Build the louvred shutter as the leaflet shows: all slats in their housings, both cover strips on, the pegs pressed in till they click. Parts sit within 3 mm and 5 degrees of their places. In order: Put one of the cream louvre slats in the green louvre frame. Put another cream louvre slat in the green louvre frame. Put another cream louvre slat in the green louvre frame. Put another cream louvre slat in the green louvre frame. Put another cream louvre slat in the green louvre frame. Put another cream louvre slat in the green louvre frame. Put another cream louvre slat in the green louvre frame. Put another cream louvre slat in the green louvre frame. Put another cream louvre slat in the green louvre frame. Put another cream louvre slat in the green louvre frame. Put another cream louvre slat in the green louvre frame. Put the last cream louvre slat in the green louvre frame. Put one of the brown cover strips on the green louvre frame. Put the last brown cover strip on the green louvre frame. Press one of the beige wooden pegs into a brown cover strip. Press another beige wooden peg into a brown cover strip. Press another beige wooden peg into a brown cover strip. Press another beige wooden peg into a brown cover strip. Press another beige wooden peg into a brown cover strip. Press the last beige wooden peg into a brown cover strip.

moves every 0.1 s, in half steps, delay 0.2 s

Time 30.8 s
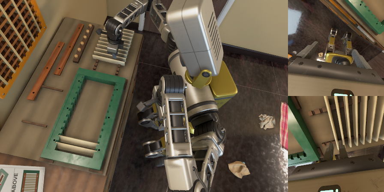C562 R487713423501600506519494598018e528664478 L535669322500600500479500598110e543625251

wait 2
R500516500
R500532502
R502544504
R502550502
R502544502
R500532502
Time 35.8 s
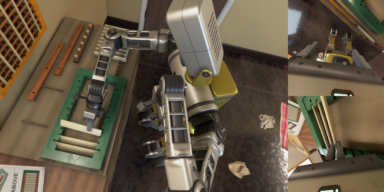C562 R465719318484582445515557581007e486678419 L535669322500600500479500598110e543625251

R506502498500498498500
R502504498500496494500
R500506496500496492500
R500508496500496494500
R498516492
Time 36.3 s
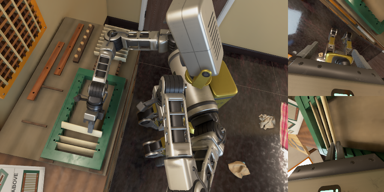C562 R466720317486582445515557581007e486679418 L535669322500600500479500598110e543625251

R496522486
R496526482
R496526484
R496520488
R498514492
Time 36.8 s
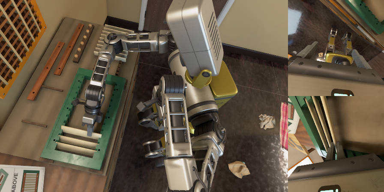C562 R465725314489582444516557581007e486681415 L535669322500600500479500598110e543625251

hold
hold
R500504500500500500511
hold
hold
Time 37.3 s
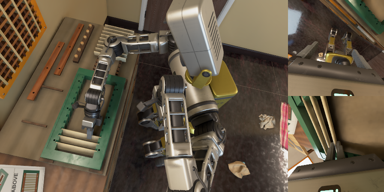C562 R465728312489582444516557581007e487682413 L535669322500600500479500598110e543625251

hold
R500494502
R502480512
R504464528
R510454550504500500500
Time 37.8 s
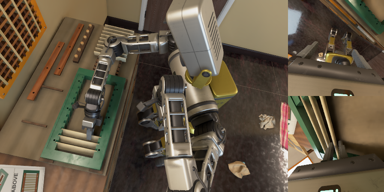C562 R465728312489582444515557581018e487682413 L535669322500600500479500598110e543625251

R514452572508500498500
R518468590512500496500
R520486602516500496500
R520496606518500496500
R522498608518500496500
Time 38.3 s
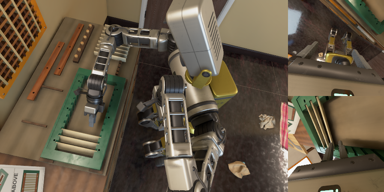C562 R468718327490585448516553583018e487676426 L535669322500600500479500598110e543625251

R522498608520498496500
R522498608520498496500
R522498606520500496500
R522496608518500496500e542476568
R520496608518500496500
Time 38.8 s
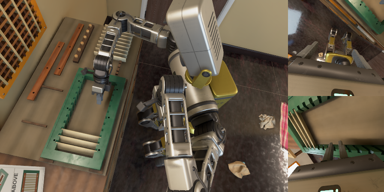C562 R473716356493593463517538591018e494672446 L535669322500600500479500598110e543625251

R522496608520500494500
R522498608520500494500
R520496608520500496500
R522496608520500496500
R522496608520500496500
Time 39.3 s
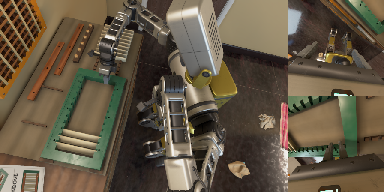C562 R479715385496598479519521596018e507667463 L535669322500600500479500598110e543625251

R522496608518500496500
R522496606518500496500
R520496602518500496500
R518496592518500496500
R514496570514500496500
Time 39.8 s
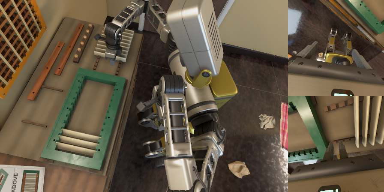C562 R485714413499600496519505598018e525665476 L535669322500600500479500598110e543625251

R508498544508500498500
R504500522
R502500508502500500500
hold
hold
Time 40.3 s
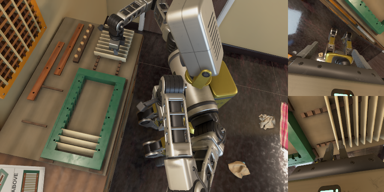C562 R488713429501600505519495598018e535664481 L535669322500600500479500598110e543625251

hold
R498514500
R498532502
R500546502
R502550502
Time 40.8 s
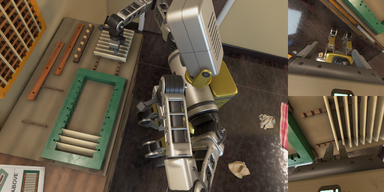C562 R488714430501600506519494598018e535664481 L535669322500600500479500598110e543625251

R502544502
R500532502
R500518502
R500510500
hold
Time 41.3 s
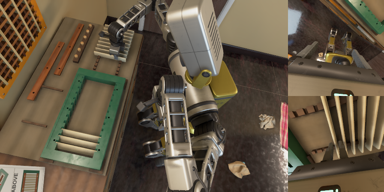C562 R488726430501600506519494598018e536665481 L535669322500600500479500598110e543625251

hold
R500500500500500500482
hold
hold
hold
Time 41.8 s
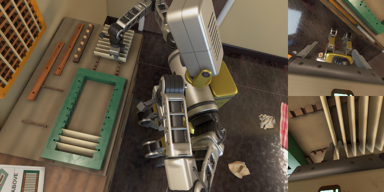C562 R488727430501600506519494598007e536665481 L535669322500600500479500598110e543625251

R500496500
R500476498
R498452494
R496432478498500500500
R492426456494500502500
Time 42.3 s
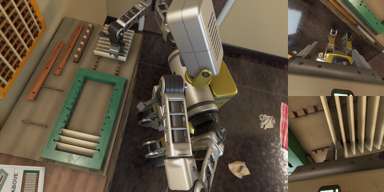C562 R488724430501600506519494598007e536665481 L535669322500600500479500598110e543625251

R484450426486500504500e450496480
R478480402482500504500e438496472 Le500498500
R476498390480500504500e430500466
R476502388478500506500e434504462
R478504388476500508500
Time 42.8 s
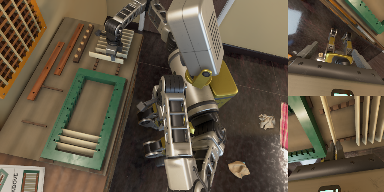C562 R484711412498600496519505598007e525664476 L535669322500600500479500598110e543625251

R476504388478502508500
R476502388478502506500
R476502388478500506500
R476502388476500506500
R476502388476500506500
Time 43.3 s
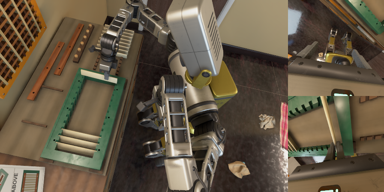C562 R478712382493597476519525595007e508666464 L535669322500600500479500598110e543625251

R476502388478502508500e454510436
R476500388478502508500
R474500388478500508500
R476502390478500506500
R478508396480502506500
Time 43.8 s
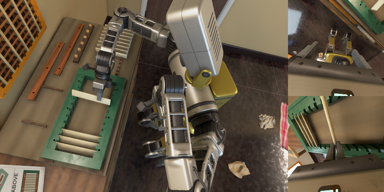C562 R472712352487590458517544588007e495669447 L535669322500600500479500598110e543625251

R478512406482502506500
R484520434488500504500
R490522462494500504500
R494516484
R498506496
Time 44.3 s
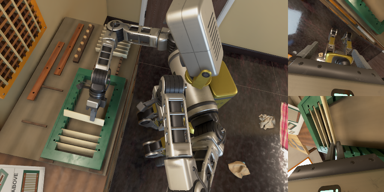C562 R467715328484582445516557581007e488675430 L535669322500600500479500598110e543625251

hold
hold
hold
R498506496
R498514492502500498500
R498516490
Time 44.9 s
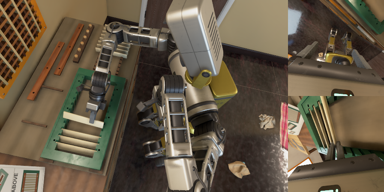C562 R467717327483582445515557581007e488676428 L535669322500600500479500598110e543625251

R500512492500500500500
R504508494
R510504496
R508502498500498496500
R502502498498496494500
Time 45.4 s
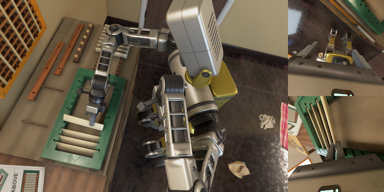C562 R467720325483582445516557581007e487678426 L535669322500600500479500598110e543625251

R500504496498494492500
R500506494
R498514490500498496500
R496522486
R496526484
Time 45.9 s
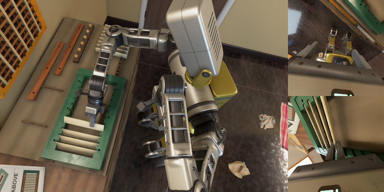C562 R467721324489582444516557581007e487679426 L535669322500600500479500598110e543625251

R496526484
R496520486
R498514492
R498506496
hold
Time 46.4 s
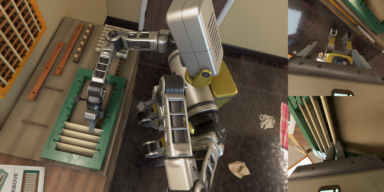C562 R466727320490582444516557581007e487682421 L535669322500600500479500598110e543625251

hold
R500500500500500500511
hold
hold
hold
R500496502
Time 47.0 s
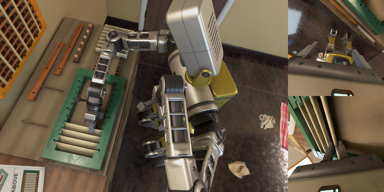C562 R466728320489582444516557581018e487682421 L535669322500600500479500598110e543625251

R502480514
R506460532
R512452560504500500500
R516456584510500498500
R520472602516500496500
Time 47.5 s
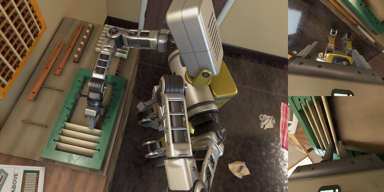C562 R467722325489582444516557581018e487680424 L535669322500600500479500598110e543625251

R522488610518498496500
R524496614520498496500e532470580
R524498616522500494500e536470576
R524498616522500494500
R524498616520500496500
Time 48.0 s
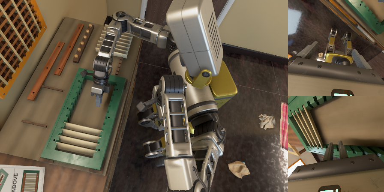C562 R473716353491590457517544588018e493673444 L535669322500600500479500598110e543625251

R524496618520500496500
R524496618522500496500
R524498616522498494500
R524498616522498494500
R522496618520500496500
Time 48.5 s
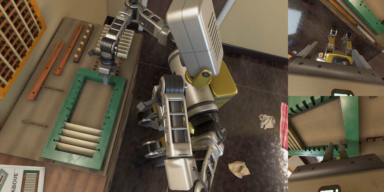C562 R479715384494597475518526595018e507668463 L535669322500600500479500598110e543625251

R522496618520500496500
R524496618522500496500
R524496616522500494500
R522494612520500494500
R520496604518500496500
